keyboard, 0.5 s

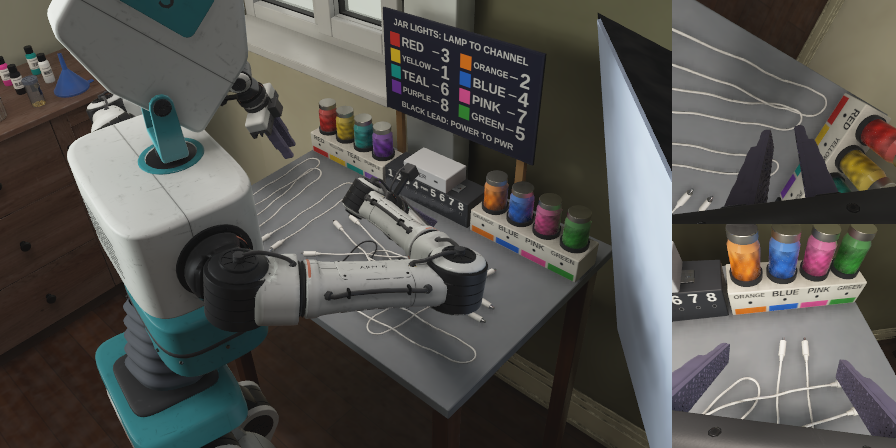R 150 921 1068, 64 71 30, 43 0 -90, 128. L -198 909 1451, 31 92 24, 12 -29 95, 26. Base. Camera 1801, -5 62 78, 100 9 0

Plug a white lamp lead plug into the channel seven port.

R> d25 f33 w11 x77
